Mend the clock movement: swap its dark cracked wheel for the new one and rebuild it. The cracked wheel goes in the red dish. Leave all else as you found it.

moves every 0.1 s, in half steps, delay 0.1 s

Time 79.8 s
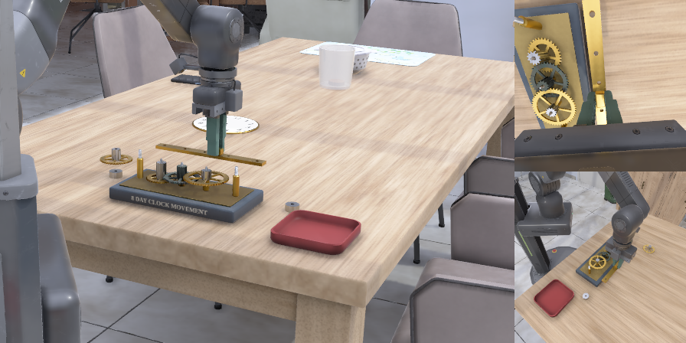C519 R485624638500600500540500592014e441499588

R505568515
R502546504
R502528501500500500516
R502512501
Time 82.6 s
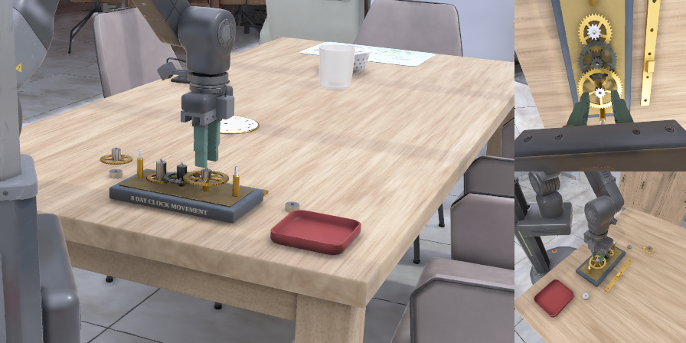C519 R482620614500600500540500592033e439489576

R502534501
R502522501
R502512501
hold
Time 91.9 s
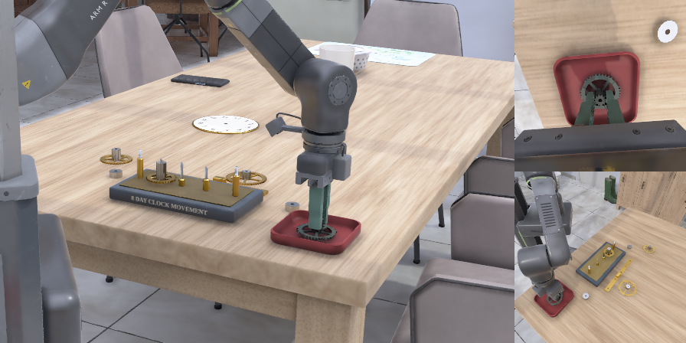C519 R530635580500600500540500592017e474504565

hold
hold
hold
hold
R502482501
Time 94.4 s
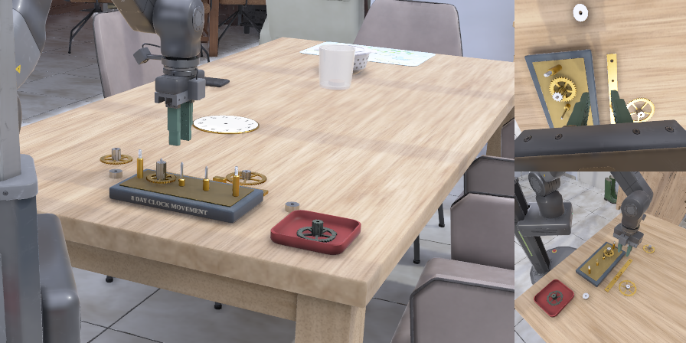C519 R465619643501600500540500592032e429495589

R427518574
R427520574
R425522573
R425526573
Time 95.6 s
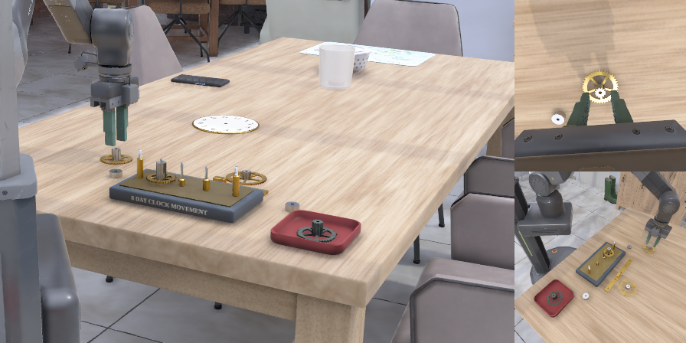C519 R432630676500600500540500592032e411512609

R502518501
R502532501
R502532501
R502524501
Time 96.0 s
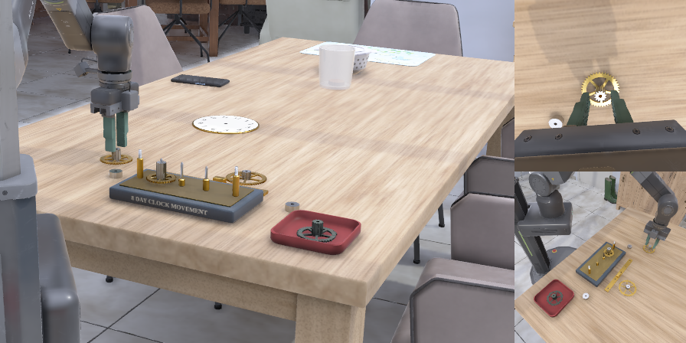C519 R432634676500600500540500592032e412513610

R502514501
hold
hold
R500502503500500500480
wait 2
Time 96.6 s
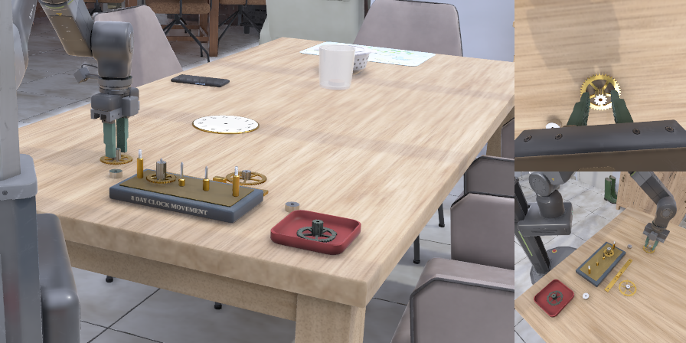C519 R432636676500600500540500592032e412515611

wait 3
R502502501500500500494
hold
hold
R502498501
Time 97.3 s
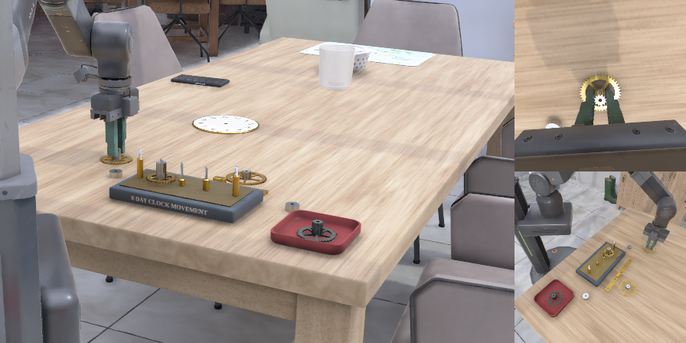C519 R432636676500600500540499592017e412515611

R504490498
R518470479
R534452455
R548446436
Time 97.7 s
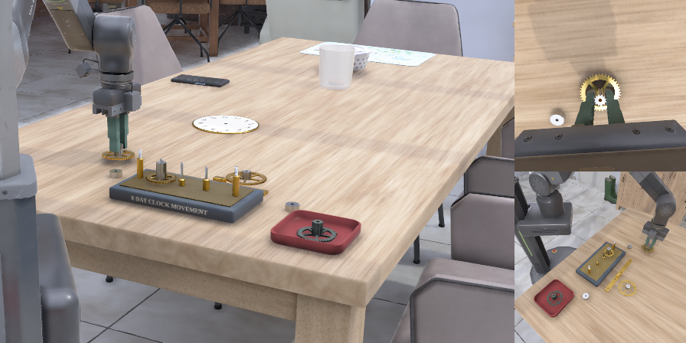C519 R434632672500600501540499592017e412512609

R554450423
R560454417
R561458415
R562462414
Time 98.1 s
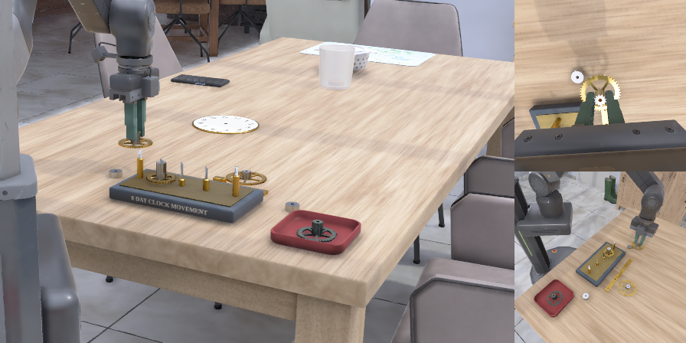C519 R446620655500600501540499592017e418499596

R562466414
R564470412
R564478412
R564490412
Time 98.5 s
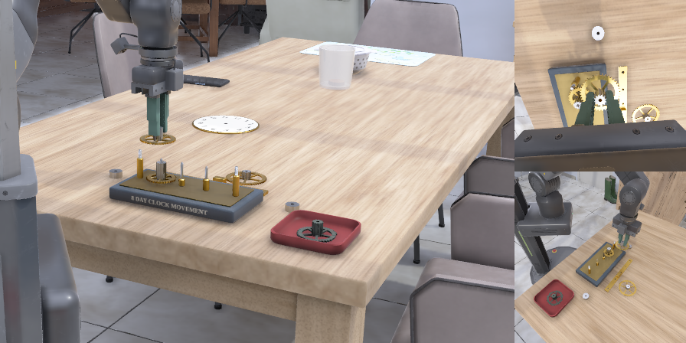C519 R459613635500600501540499592017e424489583

R561504418
R544520440
R525532469
R509524489
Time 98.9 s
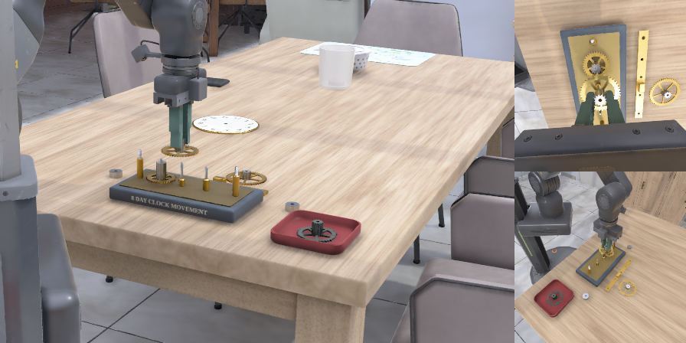C519 R470615620500600501540499592017e430486575

hold
hold
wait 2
R503504503
R503508503
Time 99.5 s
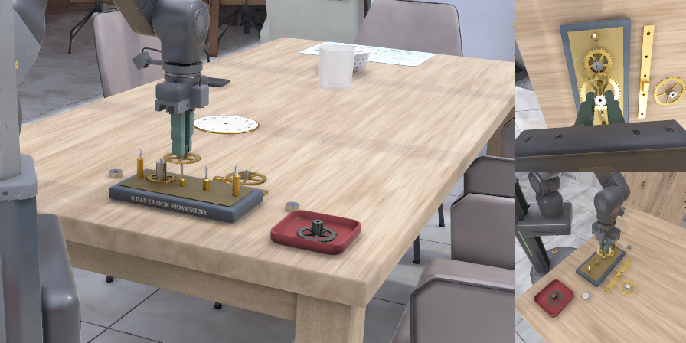C519 R470617619500600500540499592017e431487576

R500512503
R500512503
R502512501
R502514501
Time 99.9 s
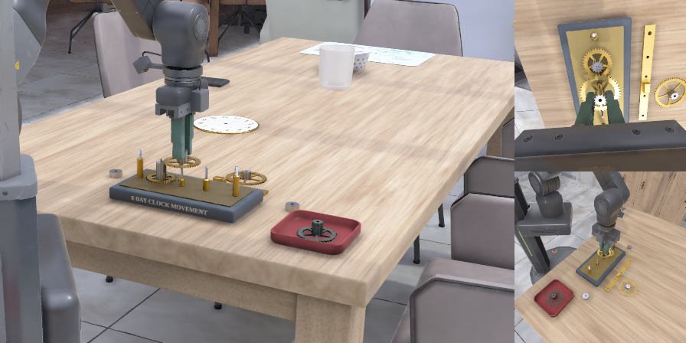C519 R471619619500600500540499592017e432488577

R500514503
R500514503
R502512501
R502512501
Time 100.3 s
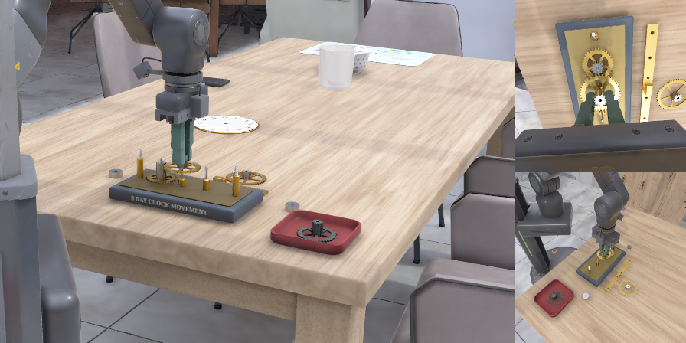C519 R471621619500600500540500592017e433489578

R502514501
R500514503
R500514503
R502512501
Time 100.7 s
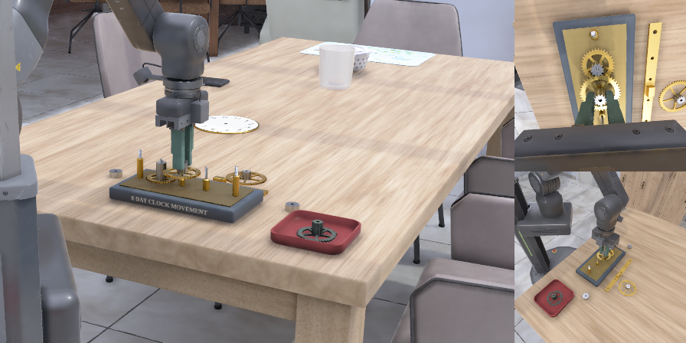C519 R471624619500600500540500592017e434490580

R502512501
R502512501499500502515
hold
R500502503500500500500
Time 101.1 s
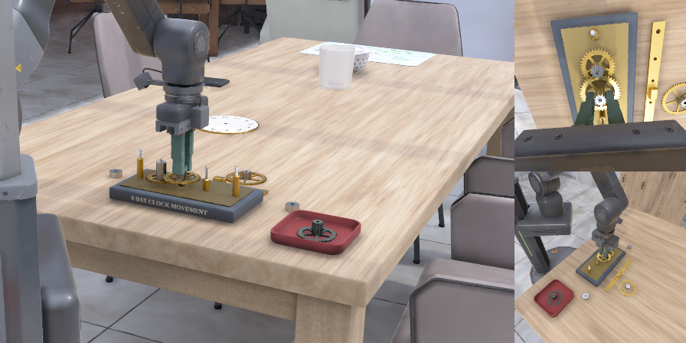C519 R471626619500600500540500592017e435491582

hold
hold
R502502501
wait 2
R502482501
R505464507
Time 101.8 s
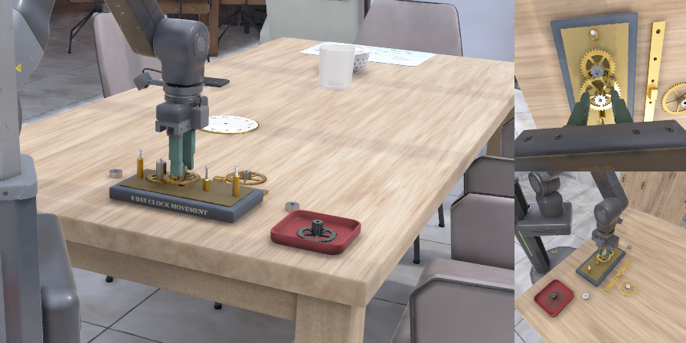C519 R471626619500600500540500592032e434491582

R525466532
R548480558
R561498573
R563512577
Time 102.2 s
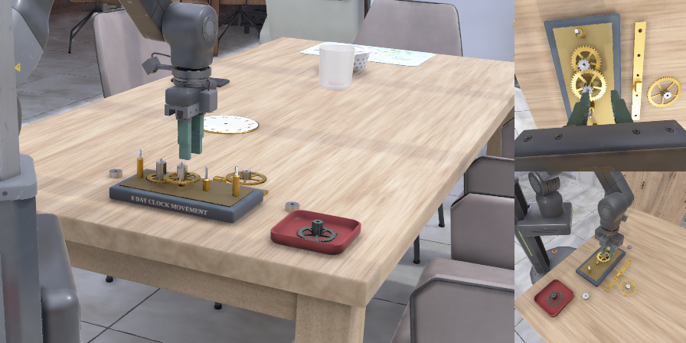C519 R476619625500600500540500592032e435491581

R563524577
R562530575
R561536573
R557540569
